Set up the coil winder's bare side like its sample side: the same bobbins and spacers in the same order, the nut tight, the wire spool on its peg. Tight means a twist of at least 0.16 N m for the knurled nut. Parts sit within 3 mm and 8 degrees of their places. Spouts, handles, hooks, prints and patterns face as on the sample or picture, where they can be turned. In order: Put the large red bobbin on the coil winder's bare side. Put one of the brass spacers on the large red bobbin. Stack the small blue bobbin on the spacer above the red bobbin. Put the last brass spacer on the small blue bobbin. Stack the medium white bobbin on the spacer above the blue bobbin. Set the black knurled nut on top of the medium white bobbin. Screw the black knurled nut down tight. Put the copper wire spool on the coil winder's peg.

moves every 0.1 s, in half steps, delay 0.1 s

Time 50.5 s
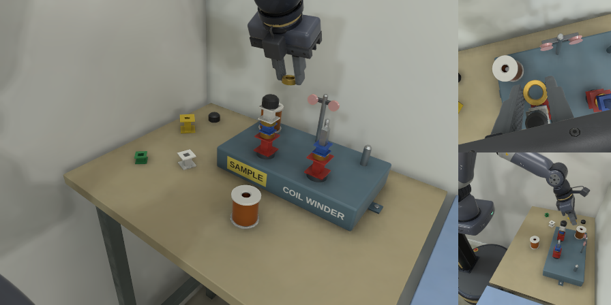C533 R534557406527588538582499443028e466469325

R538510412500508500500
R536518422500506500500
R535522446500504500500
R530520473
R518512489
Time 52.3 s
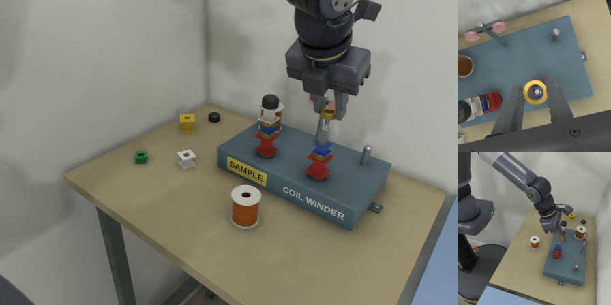C533 R545564386530588537579499438028e471469319

R498518500
R498518498
R500518498
R500520498
R498522498
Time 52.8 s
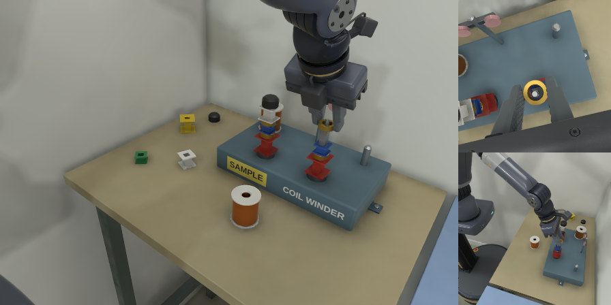C533 R546570386529588537579499438028e473471321

R498526498
R498528500
R500524500
R500514500
R500506500
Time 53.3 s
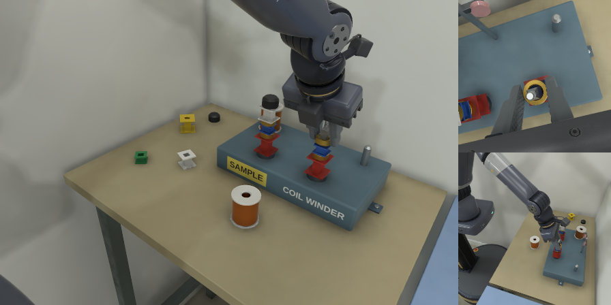C533 R546577386529588537579499438028e476473323

hold
hold
R498500498
R498500498500500500527
hold
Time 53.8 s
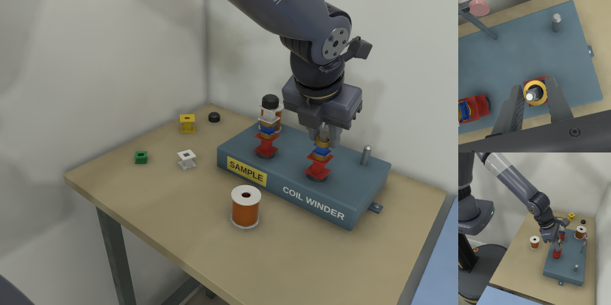C533 R546577386530588537579499438031e476473323

hold
hold
hold
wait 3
R498498498
R490494490
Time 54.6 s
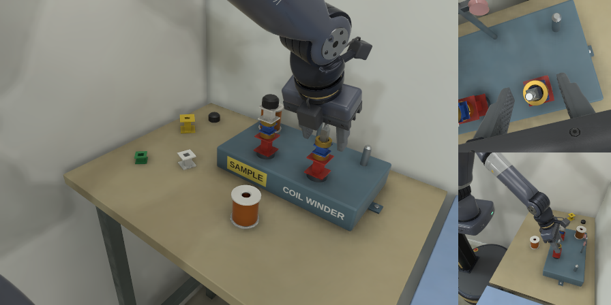C533 R545577386530588537579499438055e476473323

R477488481
R457486479
R438488481500502500500
R422494492500506500500
R411500506500510502500
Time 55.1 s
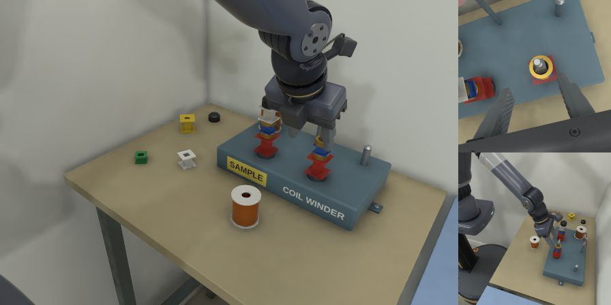C533 R535575382530588536578499437055e467466319

R413506517498512502500
R420510521498512500500
R430514525498512500500
R434514525500512502500
R436516526500514502500
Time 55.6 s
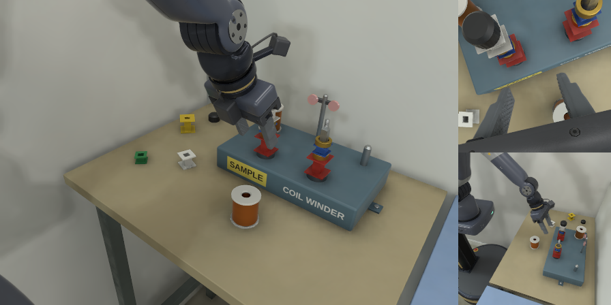C533 R512577388533589532571499429055e456464323

R435518528500514502500
R434520534500516502500
R429524537498516502500
R426530542500516500500
R426534544500516500500
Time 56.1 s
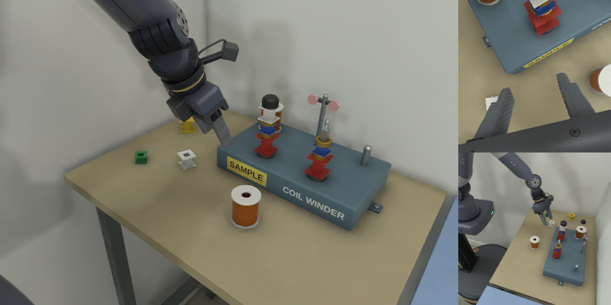C533 R491585399537589526559499419055e449467333

R432540543500514502500
R442544543500510502500
R465544532500506502500
R486538518502504500500
R499520506502502500500
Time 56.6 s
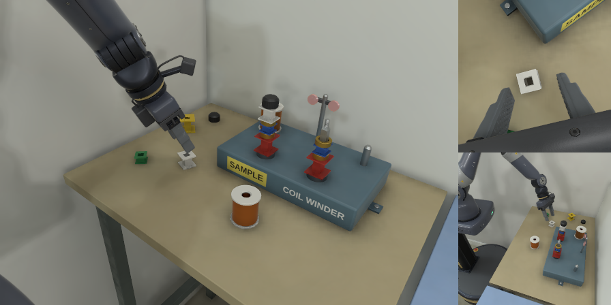C533 R478595409538590522552499415055e444476346

hold
R500498498
R500498498
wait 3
R503498496
hold
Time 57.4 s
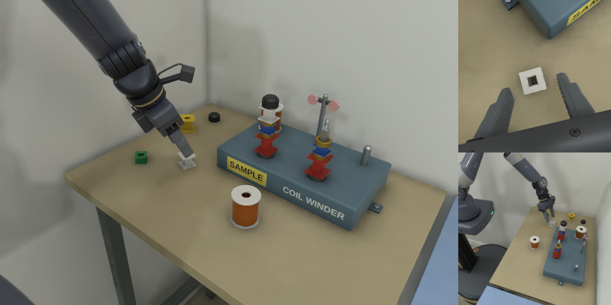C533 R478597410538590522552500414055e444476347

hold
hold
R502510502
R503524507500502500500
R506530509
R507526507
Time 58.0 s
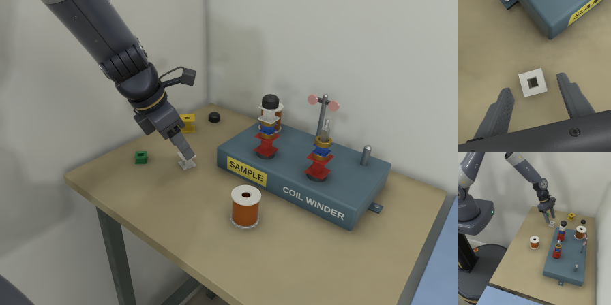C533 R478601411538590522551499414055e445480350

R507522504
R506516501
R504508501
hold
hold
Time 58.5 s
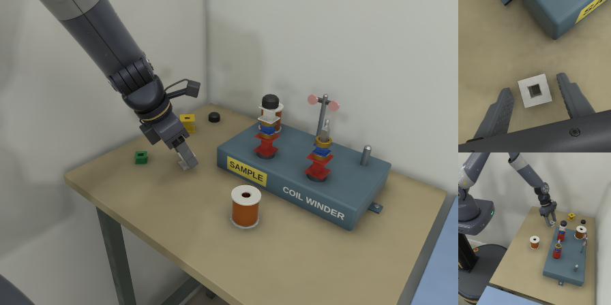C533 R480605412538590522551499414055e446483352

hold
R500498498500500500473
hold
hold
hold
hold
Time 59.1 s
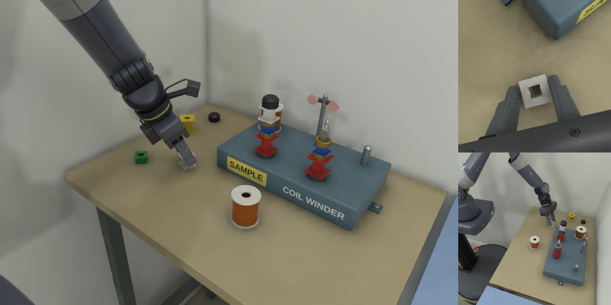C533 R480605412538590522551499414030e446483352

hold
hold
R499500496500500500497
hold
R500500498
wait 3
R501484496500500500496
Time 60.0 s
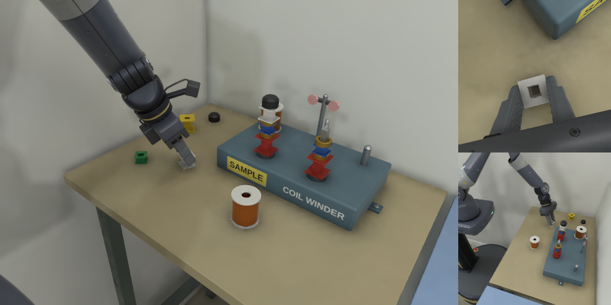C533 R480605412538590521551499414030e446483352

R503468495
R511450488
R519438477500498500500
R529430465500494500500
R544426456500492502500
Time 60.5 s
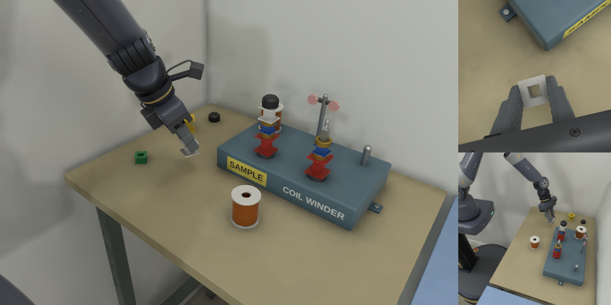C533 R484591407537590522553499415030e447473342

R552428453500490502500
R559434451500486500500
R565442452500486500500
R570444455500484500500
R571452461500484500500
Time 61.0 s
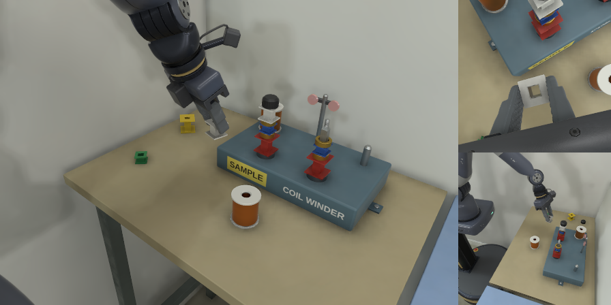C533 R503573394533590528564500423030e451463324

R573456464500484500500
R580456467500484500500
R583458472500484500500
R588462477500484500500
R591468482500486500500
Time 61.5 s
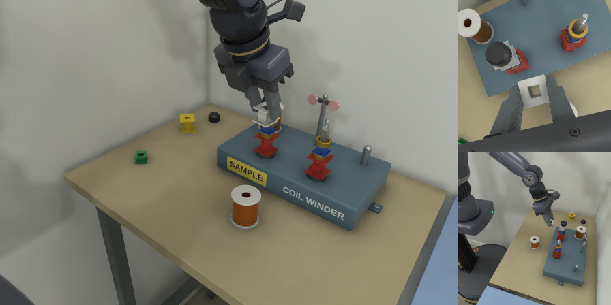C533 R523562386529590532574500432030e458462316

R592476490500488500500
R589484495500490500500
R569496502
R546502503500498498500
R524502503
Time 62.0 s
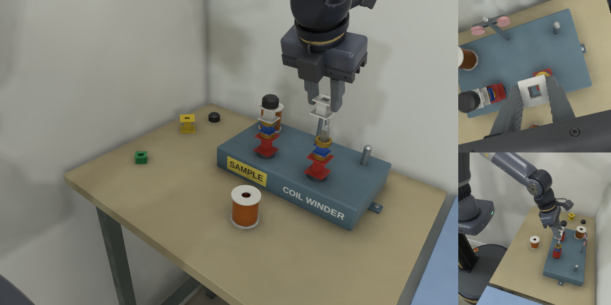C533 R544559385527590533578500438030e470467318

hold
R498500500
hold
hold
hold
hold
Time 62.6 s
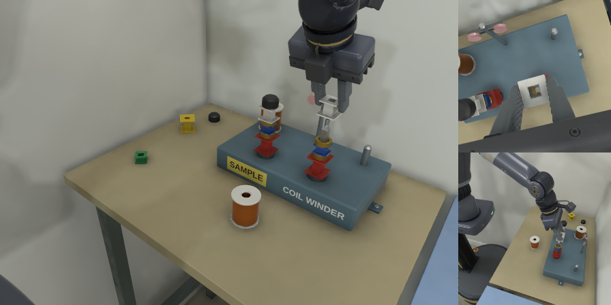C533 R545560385527590533578499438030e470468318

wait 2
R498508500
R498516500
R498520498
R498518498
R498516498
R498516498
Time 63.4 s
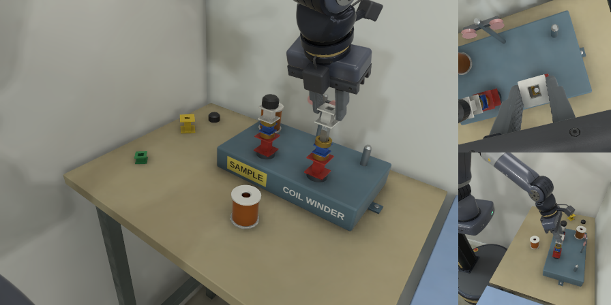C533 R545564386527590533578499438030e472469320

R500518498
R500518498
R498516500
R498516500
R498516498
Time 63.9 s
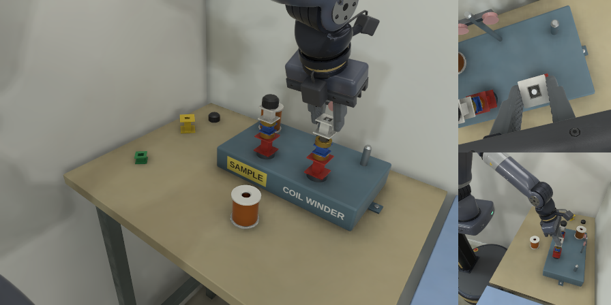C533 R545569386527590533578499438030e473471321

R498514498
hold
R500502500
hold
hold
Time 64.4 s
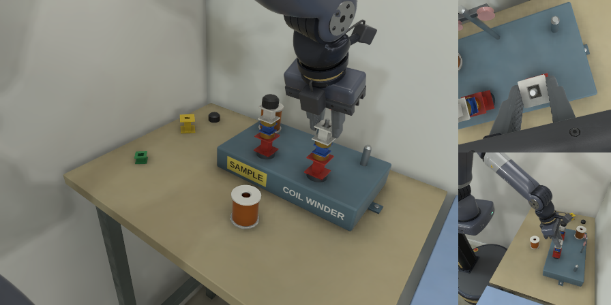C533 R545572385528590534578499438030e474471322

R498500500500498500525
hold
hold
R500498498
hold
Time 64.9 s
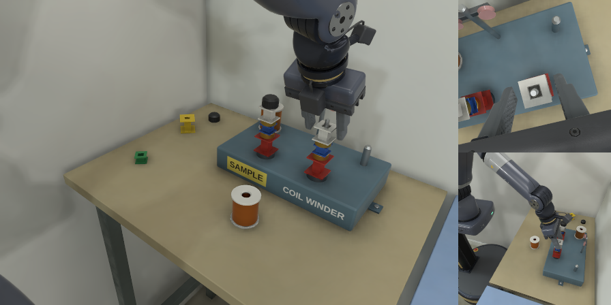C533 R545572386527590534579499439055e474471322

hold
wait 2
R496496497
R490490490
R479482483
R466464489
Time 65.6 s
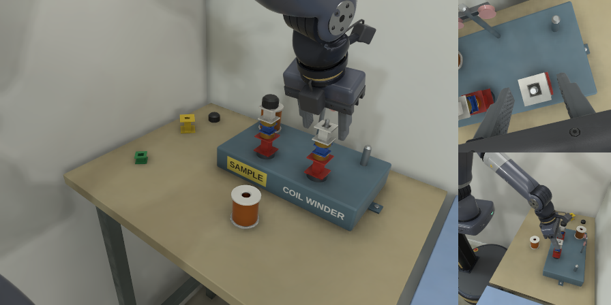C533 R543570384527590534579499438055e472469320

R454446505
R449442532500498500500
R447448561500494500500
R449458581500492500500
R452472588502492500500
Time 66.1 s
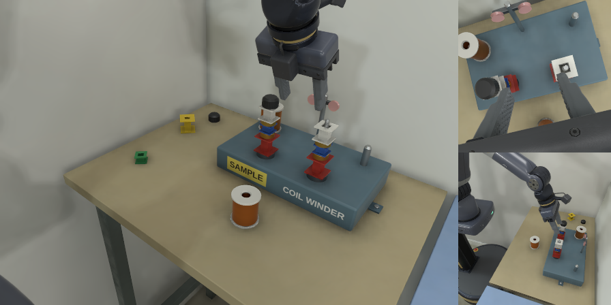C533 R529556396526590535581499441055e462465320

R453488592502490500500
R454498595502490500500
R455510593502490500500
R455520591502490498500
R454530589502488498500
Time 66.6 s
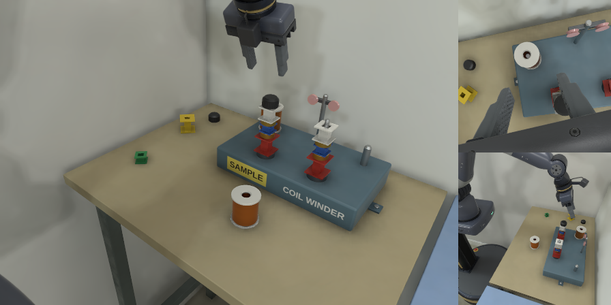C533 R518556420523590538586500448055e461472334

R456538587502488498500
R457546583502488500500
R455554581502490500500
R458560575502490498500
R459566571502490498500
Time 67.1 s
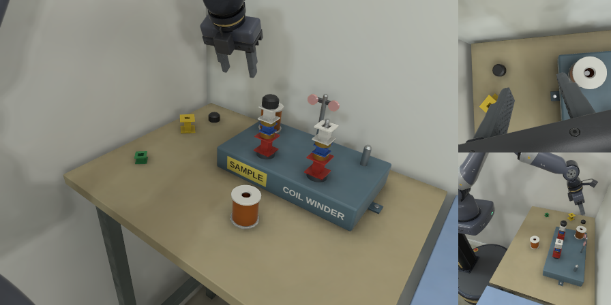C533 R504571446520589541591499458055e460486351

R460570565502490500500
R464574558502490500500
R467578552502492498500
R471580543502494498500
R482564529502496500500
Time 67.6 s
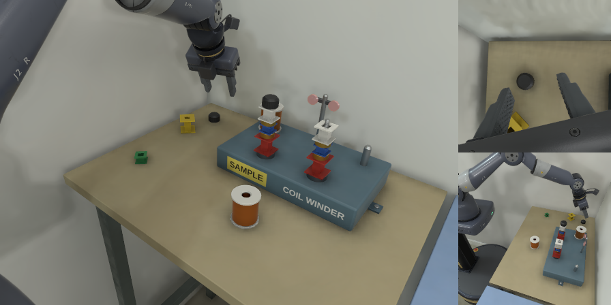C533 R495591461517589543594499465055e458505364

R493546515
R497522504
hold
hold
R500498498
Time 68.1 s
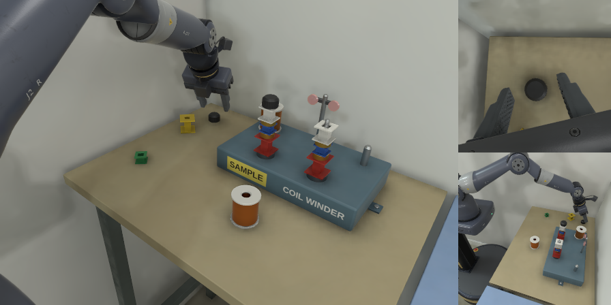C533 R493599464516588544594499466055e458510367

R500500498
R500510500
R498520502
R497524504
R500522502
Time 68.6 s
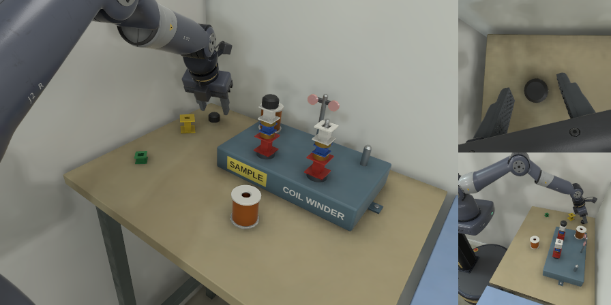C533 R493603465516588544594500466055e458513368

R500522500
R502516500
R500508498
hold
R500496498
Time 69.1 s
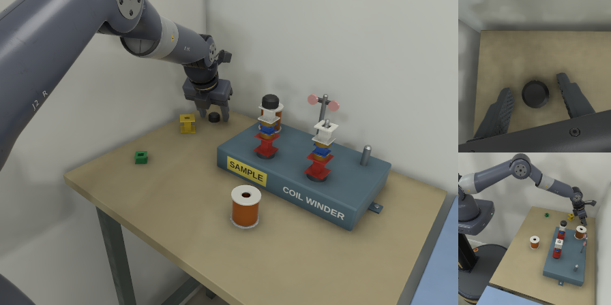C533 R493607466516588544594499466055e459516369

hold
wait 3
R503496496
hold
R500498498
hold
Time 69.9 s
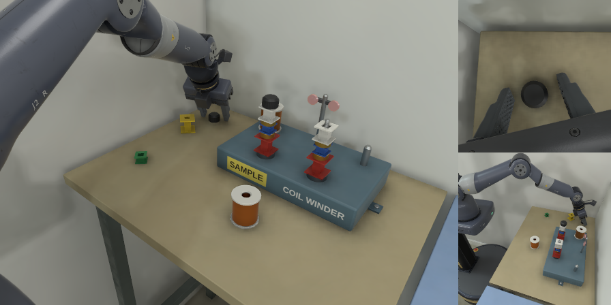C533 R493607466516588544594500466055e459516369

hold
R500498498500498500472
hold
hold
hold
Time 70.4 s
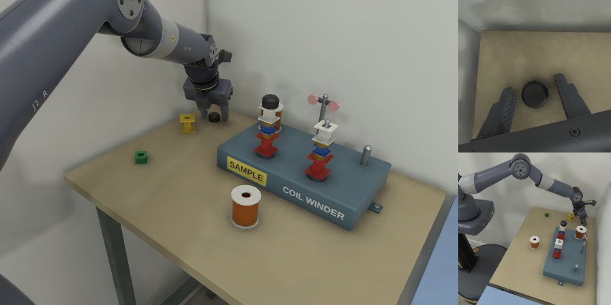C533 R493607466516589544594499467041e459516369

hold
hold
hold
R500496498500500500497
hold
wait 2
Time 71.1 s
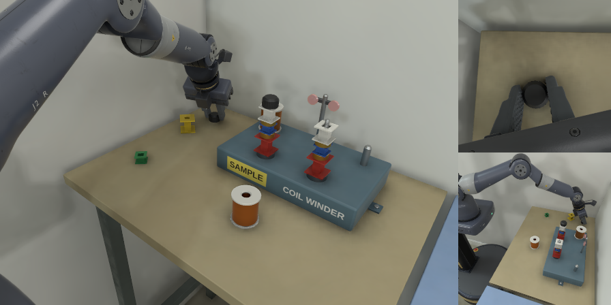C533 R493607466516589544594499467029e459516369

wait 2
R501484496502500500495
R503466495
R512448490
R522436484500502500500
R536422475
R546418464500502500500
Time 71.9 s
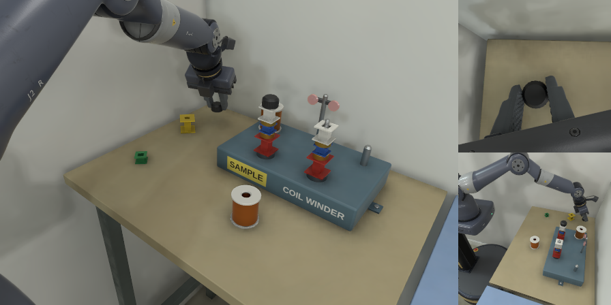C533 R497595463516588544594500466029e460506364

R554420454500502500500
R556428446498504500500
R557436442
R556440436500504500500
R555446430
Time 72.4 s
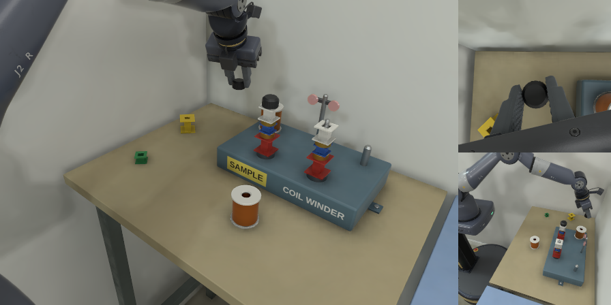C533 R512575450518588543593499464029e465491352

R552448425500504500500
R551454419500506500500
R547460418
R544466413500504502500
R541470408500504502500
